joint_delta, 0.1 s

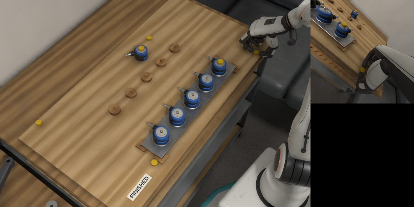R joints 59 25 99 28 64 -119, 462 -413 11, 0 0 -100, 96 26 0, 12, tips 24 42 154, 25 90 157, 9 62 105, -14 57 93, -31 56 84. Torso joints 379. Base. Camera 5 650 1190, 40 -41 -82, -72 -69 -1

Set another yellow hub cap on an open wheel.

R500503502504495496496t500501500i500495500m500500500r500500500l501500499
